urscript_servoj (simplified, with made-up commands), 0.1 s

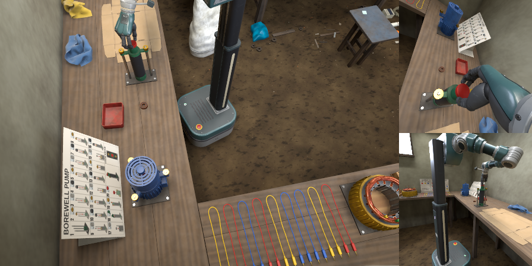R joints 47 57 -70 130 45 -58 30, 409 -67 1066, -1 0 -100, 72 69 0, 36, tips 18 19 125, 25 69 126, 5 71 125, -10 43 56, -22 42 51. Torso joints 896. Base. Camera 602 885 2036, -23 -37 -90, -88 48 3
servoj([0.8272, 0.9985, -1.2272, 2.2763, 0.7839, -1.0138, 0.5227])
rq_move(159)
set_thumb([0.018, 0.019, 0.125])
set_index([0.025, 0.069, 0.126])
set_middle([0.005, 0.071, 0.125])
set_ring([-0.010, 0.043, 0.056])
set_little([-0.022, 0.042, 0.051])
set_torso([0.896])
set_base([0.000, 0.000, 0.0000])

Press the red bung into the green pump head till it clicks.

servoj([0.8298, 0.9972, -1.2269, 2.2752, 0.7886, -1.0189, 0.5224])
rq_move(154)
set_thumb([0.018, 0.017, 0.124])
set_index([0.024, 0.070, 0.125])
set_middle([0.005, 0.072, 0.124])
set_ring([-0.010, 0.043, 0.055])
set_base([0.000, 0.000, 0.0004])
